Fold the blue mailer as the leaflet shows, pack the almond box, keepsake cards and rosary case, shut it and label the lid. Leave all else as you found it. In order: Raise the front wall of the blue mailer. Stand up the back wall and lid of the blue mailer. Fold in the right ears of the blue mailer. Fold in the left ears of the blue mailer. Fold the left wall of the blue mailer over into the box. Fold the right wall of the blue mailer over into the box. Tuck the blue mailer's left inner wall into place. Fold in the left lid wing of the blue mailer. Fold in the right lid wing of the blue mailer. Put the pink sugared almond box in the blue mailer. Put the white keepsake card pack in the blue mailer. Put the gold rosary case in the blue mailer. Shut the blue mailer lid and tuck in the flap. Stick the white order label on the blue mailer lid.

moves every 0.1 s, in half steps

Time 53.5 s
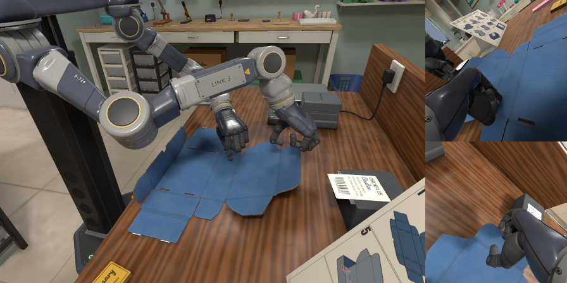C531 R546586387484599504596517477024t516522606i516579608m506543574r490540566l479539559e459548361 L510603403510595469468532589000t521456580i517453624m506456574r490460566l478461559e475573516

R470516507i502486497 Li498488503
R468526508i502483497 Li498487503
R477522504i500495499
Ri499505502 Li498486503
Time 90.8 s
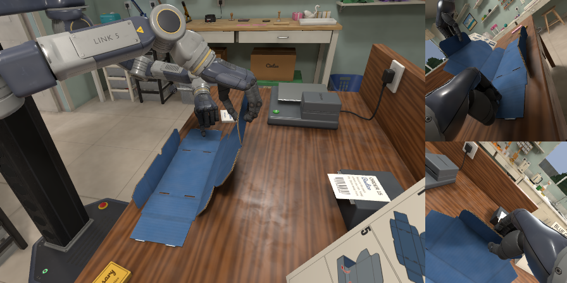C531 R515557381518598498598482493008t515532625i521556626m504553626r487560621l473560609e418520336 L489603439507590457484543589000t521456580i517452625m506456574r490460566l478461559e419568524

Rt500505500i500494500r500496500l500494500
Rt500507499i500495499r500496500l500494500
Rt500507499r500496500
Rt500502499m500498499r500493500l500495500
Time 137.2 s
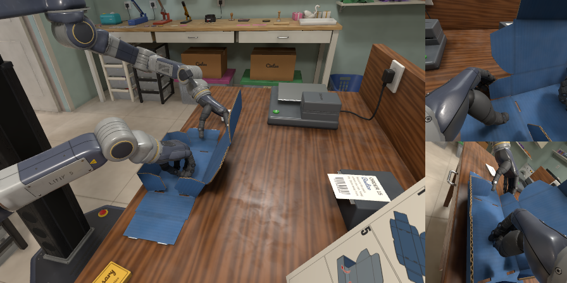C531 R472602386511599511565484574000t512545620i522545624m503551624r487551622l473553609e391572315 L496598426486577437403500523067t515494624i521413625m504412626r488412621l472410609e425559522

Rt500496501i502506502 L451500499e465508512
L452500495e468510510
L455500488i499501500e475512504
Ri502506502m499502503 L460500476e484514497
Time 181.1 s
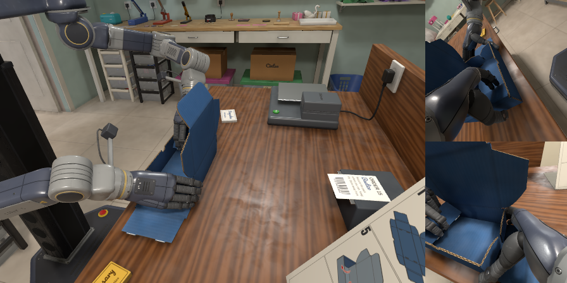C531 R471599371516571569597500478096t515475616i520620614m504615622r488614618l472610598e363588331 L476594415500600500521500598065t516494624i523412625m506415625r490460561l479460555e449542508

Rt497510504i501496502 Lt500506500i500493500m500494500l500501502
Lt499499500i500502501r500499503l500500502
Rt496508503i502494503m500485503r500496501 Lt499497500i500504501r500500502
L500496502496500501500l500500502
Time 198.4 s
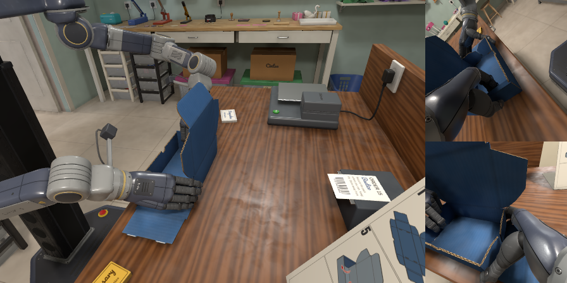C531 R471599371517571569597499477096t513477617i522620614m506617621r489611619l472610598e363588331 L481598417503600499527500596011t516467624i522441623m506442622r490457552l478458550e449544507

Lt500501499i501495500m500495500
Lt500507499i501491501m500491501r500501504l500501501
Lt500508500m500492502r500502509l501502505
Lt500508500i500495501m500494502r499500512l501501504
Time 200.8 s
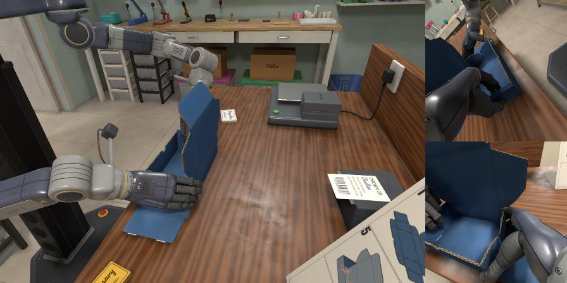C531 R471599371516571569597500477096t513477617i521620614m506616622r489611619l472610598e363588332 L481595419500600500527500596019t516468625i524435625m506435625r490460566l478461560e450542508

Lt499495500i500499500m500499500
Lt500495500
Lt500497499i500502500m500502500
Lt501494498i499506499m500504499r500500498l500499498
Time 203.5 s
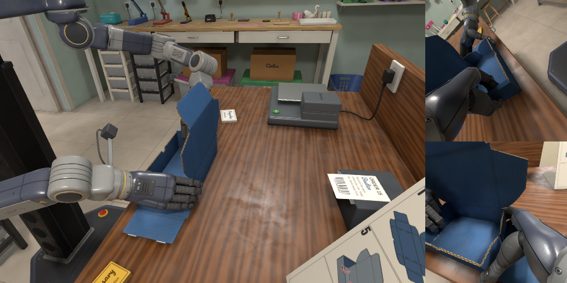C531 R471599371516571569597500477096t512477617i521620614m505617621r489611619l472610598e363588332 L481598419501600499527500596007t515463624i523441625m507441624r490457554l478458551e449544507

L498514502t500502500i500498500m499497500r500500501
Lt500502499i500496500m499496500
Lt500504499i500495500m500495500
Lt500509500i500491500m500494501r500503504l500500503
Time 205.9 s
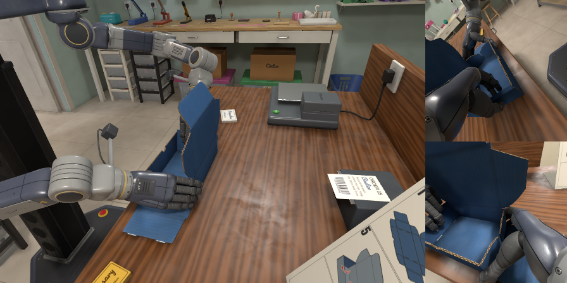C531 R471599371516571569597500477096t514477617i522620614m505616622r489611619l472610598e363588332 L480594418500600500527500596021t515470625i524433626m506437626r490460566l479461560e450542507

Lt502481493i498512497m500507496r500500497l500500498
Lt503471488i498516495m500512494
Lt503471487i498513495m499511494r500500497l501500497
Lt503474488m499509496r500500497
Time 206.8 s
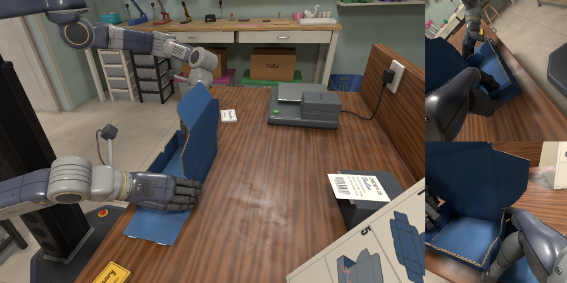C531 R471599370516571569597500477096t512477617i521620614m505617622r489611619l472610598e363588331 L481595418500600500527500596004t515462623i523443624m506443623r490460559l479460553e450542507

hold
Lt503476489l500499499
hold
Lr500499499l500499499
L495500495
L495506495
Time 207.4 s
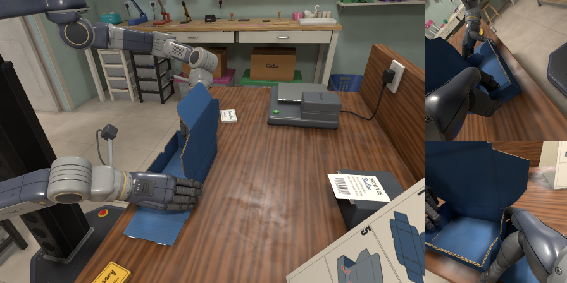C531 R471599370516571569597500477096t511477617i521620614m505617621r489611619l472610598e363588331 L480595418500600500527500596004t515462623i523443624m506443623r490458557l478459551e450542507

L495512495t502476489m500507497r500499499
L497514495
L496520497
L497526495
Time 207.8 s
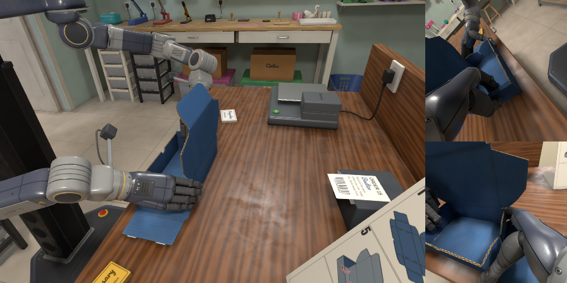C531 R471599370517571569597500477096t511477617i521620614m505617621r488611619l472610598e363588332 L480596418500600499526500596004t515462623i523444624m506444623r490457556l478459551e450543507

L496532497t503476489m499508496l500499500
hold
L496520499
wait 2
L496522499t504477490i499507497m500506497
L496524499t503480492i499506498m500505498
L496528499t503482493i499505498m500504498
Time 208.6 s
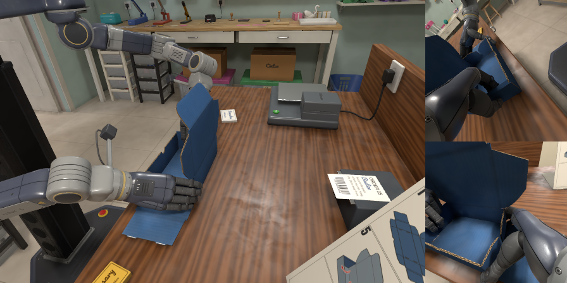C531 R471599370517571569597500477096t511477617i521620614m505617621r488611619l472610598e363588331 L480598418501600499527500596004t515463623i523445623m506444622r490457555l478458551e450544507

L498530502t502483494i499504499m500503499
L498530502t502484494i499503499m500502499
L497532504t502485495m500501500
L497532504i499502499
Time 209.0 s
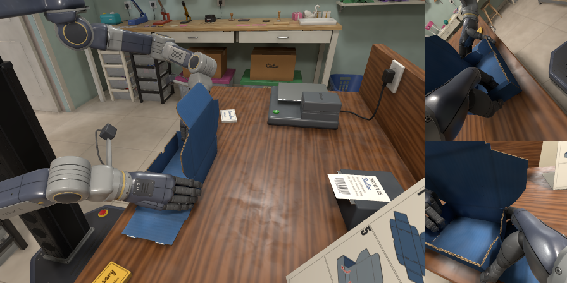C531 R471599370517571569597499477096t512477617i521620614m505617621r488611619l472610598e363588331 L481598417502600499527500596005t515464623i523445623m506444622r490457554l478458551e450544507

Lt501485495i500502499
Lt501485495
hold
Lt501486495
hold
L497530504501500506500
hold
Lt501489497i500501500r500500502
Lt500496499m500501500r500500501
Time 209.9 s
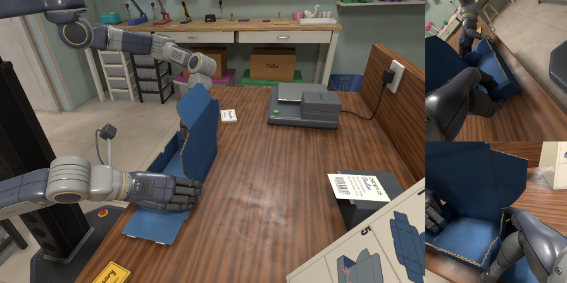C531 R471599370517571569597499477096t512477617i521620614m505617621r488611619l472610598e363588331 L481598417503600499528500596006t516465623i523445623m506445622r490457553l478458551e450544507

Lt500501500i500499500m500499500
L497530506t500501500i500498500m500497500r500500501
L497528508t500502499i500496500m500496500
Lt500502499i500495500m500495500r500500501
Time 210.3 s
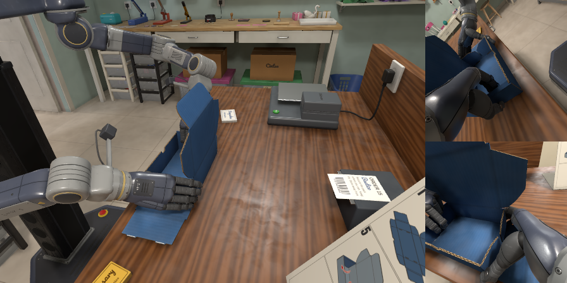C531 R471599370517571569597499477096t512477617i522620614m505617621r489611619l472610598e363588331 L480599416502600499528500596014t515471624i523442623m506441622r491457551l478458551e450545506

Rt500507502i501492504r499499501 Lt500505500i500492501m500492502r500501506l501502503
Lt500506501i501492502m500492503r499501510l501503504
Li501494502m500494502r499502516l500501504
Lt500501501i500496501m500496501r499499515l500500502
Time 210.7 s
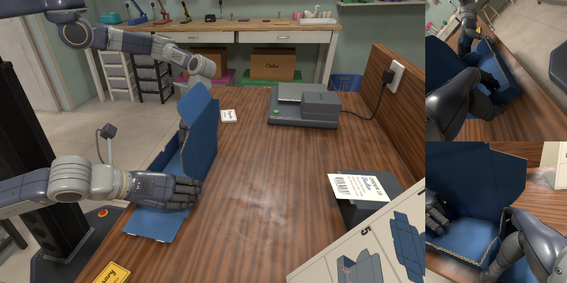C531 R471599371517571569597499477096t514477617i522620614m505617622r489611619l472610598e363589332 L480599417502600499528500596029t515476624i524433625m506432625r490458555l478460555e450545506

Lr500501517l501500502
Lt500499500r500500514l501500502
L503512509r500500510
Rt503515505i498497502m499494502r499497501l500496503 L499498506t500496499r499499509l500500502e499494504
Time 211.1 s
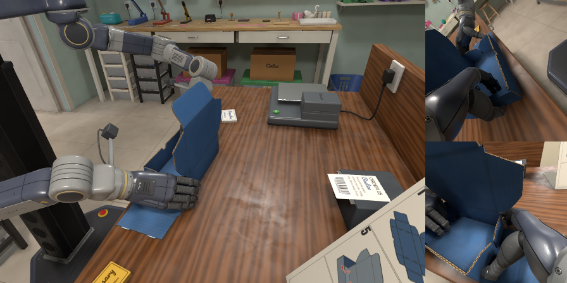C531 R471599371516571569597500477096t512484619i522612618m505602624r488610620l472610598e363588332 L480601418501600500528500596034t515480625i523431625m506431625r490458569l479460557e449545506

Rt503516505i498495503m499495502r500497501l500494504 L497490504t500495499r500501507l500501503
Rt502514504l500495504 L498484502t500494499r500501505
Rt501509502i500495503m500495501r500498501l500496502 L498482502t501494499r500502503
Rt501504501m500496500l500497502 L498478502t501493499r500501499
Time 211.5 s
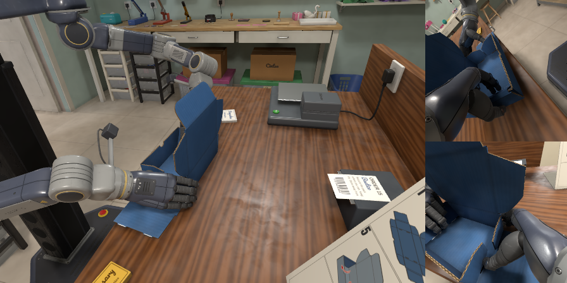C531 R471599371516571569597500477087t515500624i521607621m504598626r488607621l472603603e363588332 L480597418500600500527500596033t515479625i523431625m506431625r490459575l479461560e450543507

Rt501499500i500499501r500497501 L498478502t500493499r500501497
Rt500499501i500496503m500491499l500496502 L498486500t500492498r500501496
Rt500499502i500495504m500497500r500503499l500493503 Lr500501496
Ri500495503m500494499r499500500l500492504 L500498500t500492498r501501496
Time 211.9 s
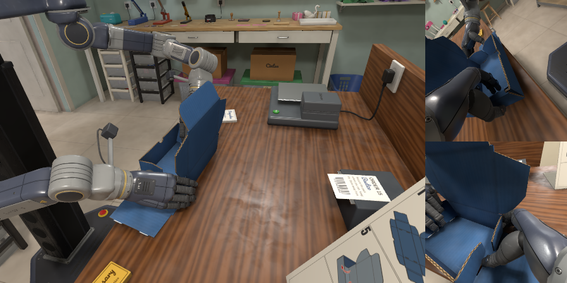C531 R471599371516571569597500477085t515498626i521603625m504593626r488606621l472597606e363588332 L480595418500600500527500596033t515479624i523431625m506430625r489459572l479461560e450542507

Rt500501500i500496502m500494500l500493503 Lt500491498r501501496
Rt499500499r500499500 Lt500490498r501501496
Rt499498499i500499500m500498500l500498501 Lr500502497
Rt499496499i500502499m500502499r501502499l500502499 Lt500493499i500502500m500502500r500501496l500500499
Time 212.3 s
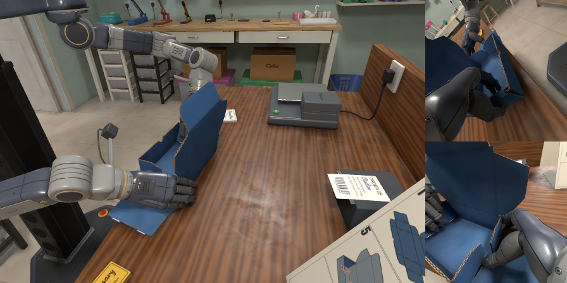C531 R471599371516571569597500477081t516499625i520600626m504589625r487605621l472592608e363588332 L480595418500600500528500596033t515479624i523431625m506430625r490459569l479461560e450542507

Rt498487497i500510496m500510499r500509496l499514493 Lt500491498i500503499m500504499l500500497
Rt501478492i500516493m500523495r500511494l499522487 Lm500503499r500500497l501500497
Rt500479490i500516491m500526492r500514491l499524484 Lt500492499r500500497
Rt500482489i500510493r500510493 Lm500500499r500500497l501499498
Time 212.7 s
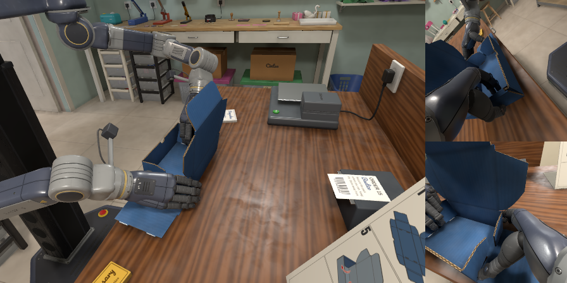C531 R471599371516571569597500477096t517476617i521617618m504614619r487620613l472615594e363588332 L480595418500600500527500596030t516478624i523433625m506433624r490459565l479461557e450542507

Rt497488491i501507494m500512494 Lt500492499m500501500r500500497l500500498
Rt498495496l500503497 Lt499494499r500500497l500500498
Rt499501500 Lt499495499m500500501r500500497l500499498
Rt500503502 Lt499497499i500500501m500499500r500500497l500499499
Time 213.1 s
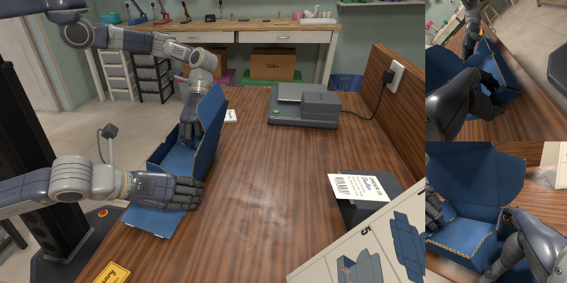C531 R471599371516571569597500477096t515469612i521622613m504622615r487623611l471619590e363588332 L480595418500600500527500596028t516476624i523433625m506433625r490459562l479459554e450542507

Ri500499500 Lt499499500i500499501
R496498497t500505503i500497502m500498501 Lm500499500r500501500l500501502
R496498491t500507504i500495502m500497501 Lt499500500r500500501
R493496484i500496502 Lt499498500i500502500r500500502l500501502
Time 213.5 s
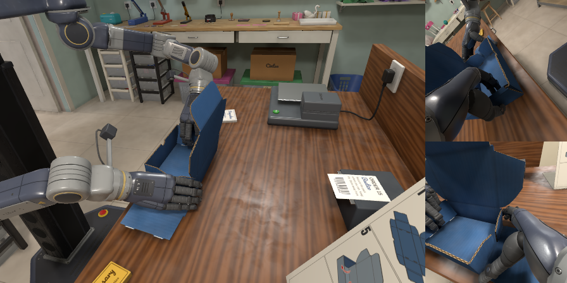C531 R470599370516571569597500477096t515476616i521618615m504620615r487623611l471620590e363588332 L480595418500600500527500596030t515476624i524431626m506432625r490459561l478460556e450542507

R491494482t500497498i500503499m500502499 Lt500499500r500500502l501500502
R489492480
R488490476 Lr500501502
R485486471 Ll500500501
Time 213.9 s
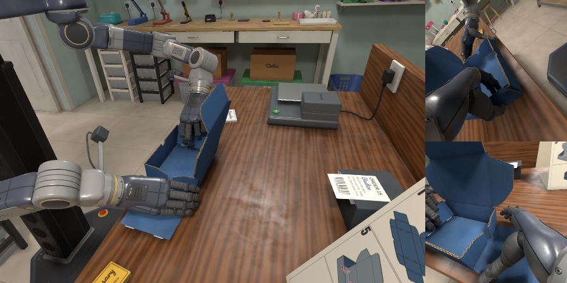C531 R468597365516571569597500477096t515472613i521622614m504622614r487623611l471620590e360588331 L480595418500600500527500596030t515477625i524432626m506432625r490460564l479460557e450542507

R482484466
R478478464t500499500e485488481
R473472459 Ll500500501
R467462456
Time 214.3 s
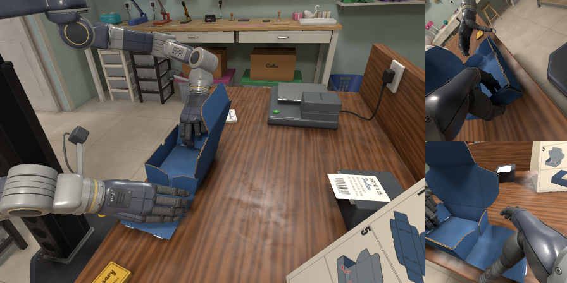C531 R463592356516571569597500477096t515471613i521622614m504622614r487623611l471620590e357586328 L480595418500600500527500596030t515477625i524432626m506432625r490460564l479460558e450542507

R460454452
R466462461
R483482483 Lr500500501
hold
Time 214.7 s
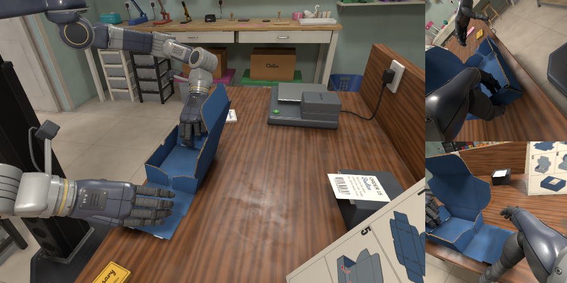C531 R457585350516571569597500477096t515471613i521622614m504623614r487623611l471620590e353584325 L480595418500600500527500596030t515477625i524432626m506432625r490460565l479460559e450542507

hold
L498502502t500497499i500502499m500501500
L495504503t501493499i500504499m500503500r500499499l500500499
L495504505500502500500t501489498i499506498m500505499r500500497l500500497
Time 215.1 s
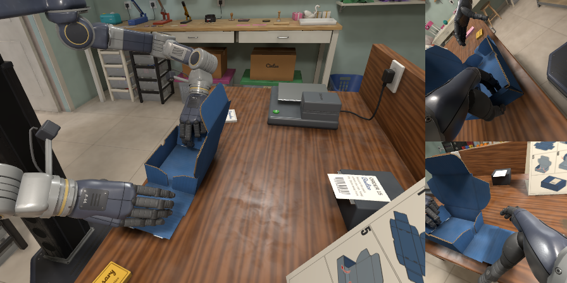C531 R457585350516571569597500477096t515471613i521622614m504623614r487623611l471620590e353584325 L480596418500600500527500596027t515475624i524433625m506434625r490459565l479460558e450543507

L497504506t501488497i499506498r500500497
L499504504t501488498i499506499m500504499r500500497l501499498
L498504502t500491498r500500497l501499498
L498504502i500505499m500502499l501499498
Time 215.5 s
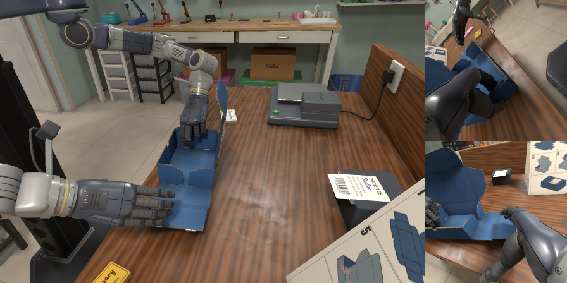C531 R457585350516571569597500477096t515471613i521622614m504623614r487623611l471620590e353584325 L480597419500600500528500596016t516468623i523437625m506438624r490459561l479459555e449543508

L498506502t499494499i500505499m500503500r500500497l500500498
L498506502i500505499l500500498
L500506502t499493498m500502500r500499497l500500498
Lt499493498i500505499m500502499l500499498
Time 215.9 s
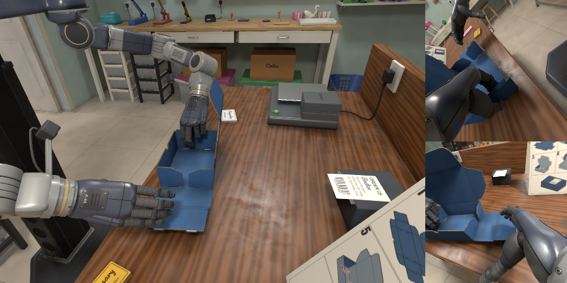C531 R457585350516571569597500477096t515471613i521622614m504623614r487623611l471620590e353584325 L480598419500600500528500596012t516467623i523440624m506441624r490458557l479459552e449544508

Lm500501500
Lt499496499i500503499r499499499
Lt499497500
Lt499498500i500501500m500499501
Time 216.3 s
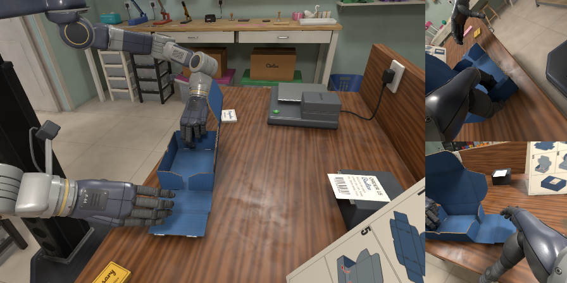C531 R457585350516571569597500477096t515471613i521622614m504623614r487623611l471620590e353584325 L480598419500600500528500596011t515467624i524441624m506442624r490457556l478458551e449544508

Lt499499500i500500501r500500502l500501501
Lt500499500m500498501r500501503l501501502
Lm500500501r500501503l501501503
L498500500500502500500r500501503l501501503
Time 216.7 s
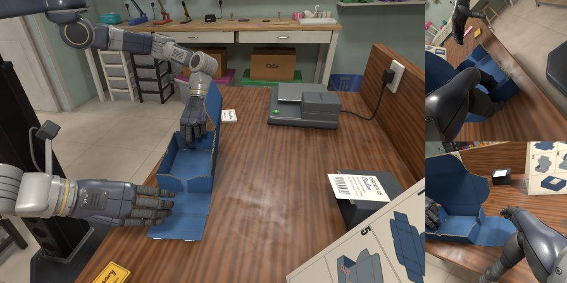C531 R457585350516571569597500477096t515471613i521622614m504623614r487623611l471620590e353584325 L480598419500600500528500596014t515468624i524439626m506441625r490458558l479460554e449544508

Lr500501504l500501503
hold
Lt500499500m500499500r500501504l500500502
L498502502l501500502
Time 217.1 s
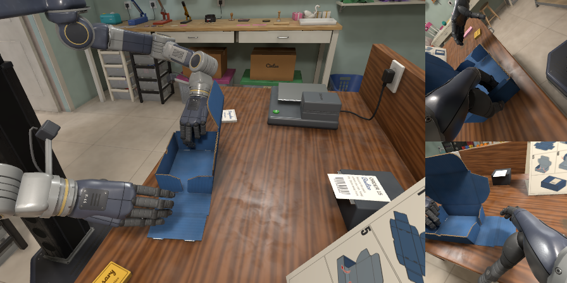C531 R457585350516571569597500477096t515471613i521622614m504623614r487623611l471620590e353584325 L480598419500600500529500596014t516469625i524439626m506441625r490459560l478460556e449544508

Lr500500504
hold
Rt504502501i500501499 Ll500500501
Rt530521507i501506496m500504500r500501500
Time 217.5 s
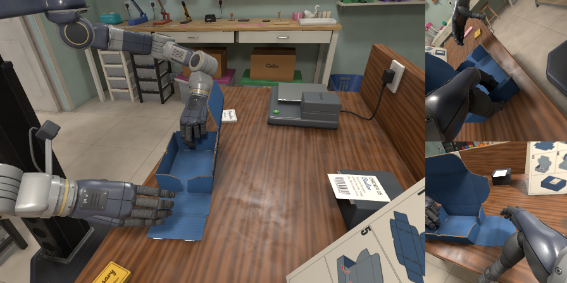C531 R457585350516571569597500477096t518472614i521623613m504623614r487623611l471620590e353584325 L480597419500600500529500596014t516469625i524439626m506440625r490459562l479460558e449544508

Rt557551501i503512492m500513498r499505498l498500500
Rt559580483i505517487m501524492r497515493l495501498
Rt529593463m501522490r496516491l491503497
Rt486584458i502508492r496514490l491502497 Lr500501503
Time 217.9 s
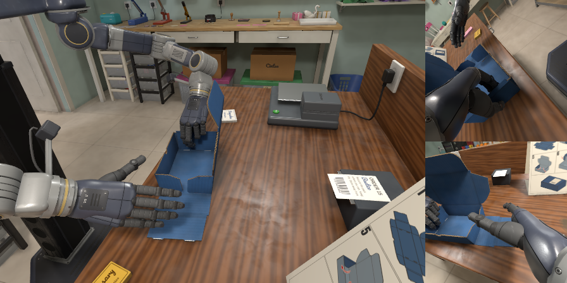C531 R457585350516571569597500477061t585568591i526640600m504649606r484640603l465620589e353584325 L480597419500600500529500596015t516469625i524439626m506440625r490459562l478460558e449544508

Rt475550475i501504496r498507493l494502497
Rt479520492i499500501m500502499l497502497
Rt491498506i495483516m499484513r500497503l499502497
Rt492482513i490451530m499436521r502457520l501484510
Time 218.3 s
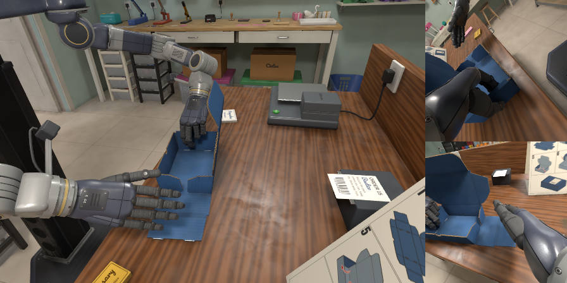C531 R457585350516571569597500477022t559598579i523632609m504639614r483639604l461619590e353584325 L480597419500600500529500596015t516469625i524439626m506440625r490460562l478461558e449544508

Rt485468513i492422525m501402491r505413504l509444512
Rt473459503i497431510m502419455r507409465l515423484
Rt471463495i501456498m500462453r505448449l513443459
Rt480476493i500485497m500493478l509480463
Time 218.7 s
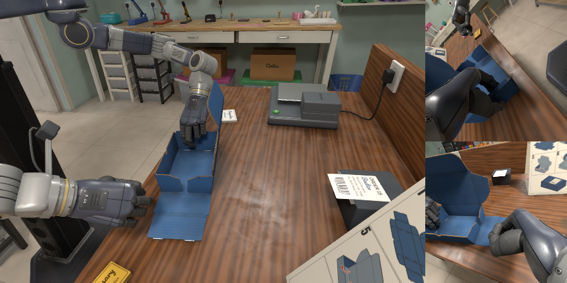C531 R457585350516571569597500477000t530553585i518549625m505544578r490541575l477539570e353584325 L480597419500600500529500596015t516469625i524439626m506440625r490460562l478461558e449544508

Rt491489496i500496499m501499493l503498485
Ri499500500r500500494l501500495
R501496504496494497500t498498498i500497499l501500497
R506494509489484492500
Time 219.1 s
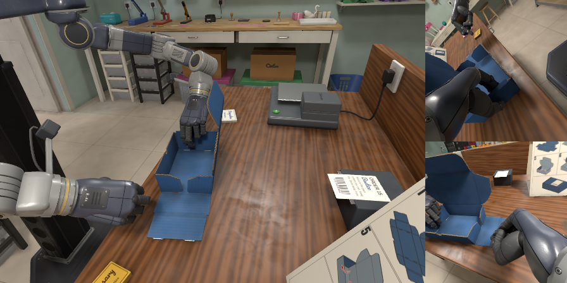C531 R458585350515572568598498481000t524545582i517549625m506544574r490540567l478539560e353583324 L480597419500600500529500596015t516469625i524439626m506440625r490460562l478461558e449544508

R512492512484478487500t499499499l500500499
R512490514482476487500t499499498 Lr500500503
R511490516482474487500t498500498
R511490516482474487500e524480470
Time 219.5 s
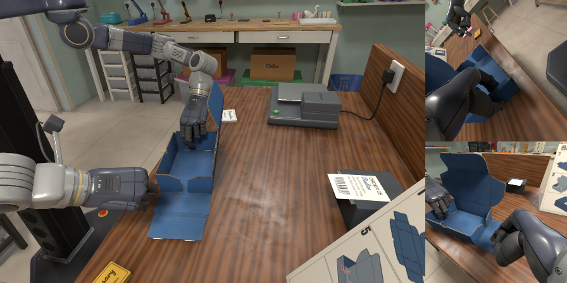C531 R461583353510580560599487501000t522544580i517548625m506544574r490540566l478539560e358580319 L480597419500600500529500596015t516469625i524439626m506440625r490460562l478460558e449544508

R512492514482476487500e525480472
R511492516482476487500e527482476 Ll500500501
R511490516482476485500
R509490516482476485500
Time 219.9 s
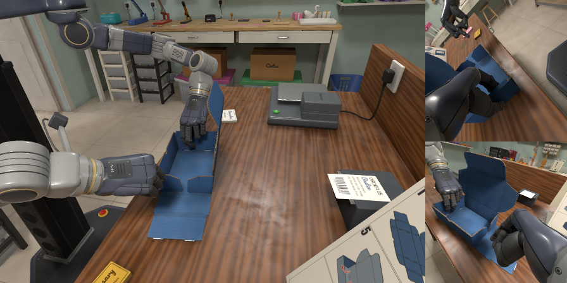C531 R463582356508587549595478522000t521544580i517548625m506544574r490540566l478539560e364576313 L480597419500600500529500596015t516469625i524439626m506440625r490460563l478461559e449544508

R510490514482476487500
R509490516482474487500
R509492516482474487500
R509492516482476487500
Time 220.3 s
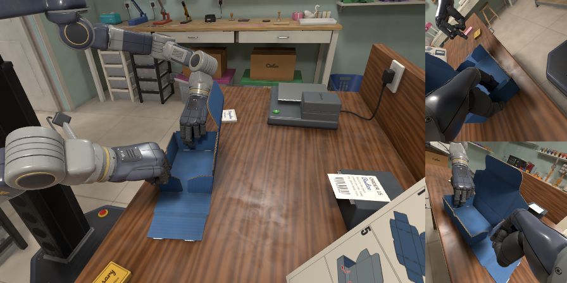C531 R466580359508592538586474544000t521544580i517548625m506544574r490540566l478539560e371571309 L480597419500600500529500596015t516469625i524439626m506440625r490460563l478461559e449544508

R509492516482476487500
R509492516482474487500
R511492518482476487500
R511492520482476487500e532476490
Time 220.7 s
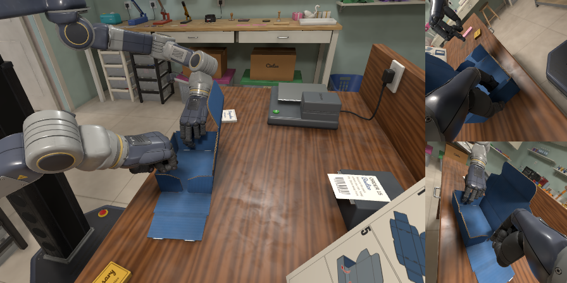C531 R469579362512596526573474563000t521544580i517548625m506544574r490540566l478539560e378567307 L480597419500600500529500596015t516469625i524439626m506440625r490460563l478461559e449544508

R512494526484478487500e534478492
R516500537488484490500e536486500
R517506550491488492500e541492507
R521512565495492495500e546496514
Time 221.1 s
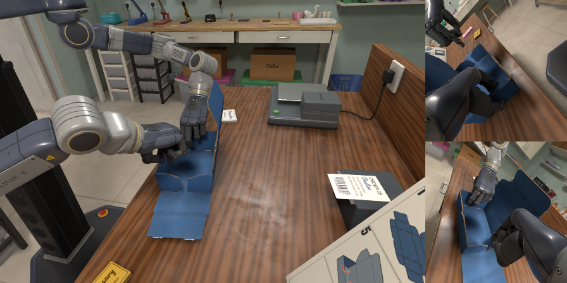C531 R473580371515597519563476574000t521544580i517548625m506544574r490540566l478539560e386564306 L480597419500600500529500596015t516470625i524439626m506440625r490460564l478461559e449544508

R524520571e549500521
R524526569
R520536556500500500500
R517548540
